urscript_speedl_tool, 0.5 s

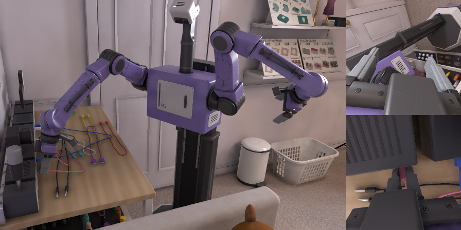R -465 627 980, -23 97 -11, -42 0 91, 16. L 439 371 1092, -18 67 72, -21 69 -70, 94. Base. Camera 675, 2 36 93, 100 -5 0

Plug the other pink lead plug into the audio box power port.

speedl(in_tool([0.006, 0.001, 0.003, 0.00, 0.00, 0.00]), a=5) # right
rq_move(255) # right
speedl(in_tool([0.000, 0.000, 0.000, 0.00, 0.00, 0.00]), a=5) # left
rq_move(0) # left
set_base([0.000, 0.000, 0.000])
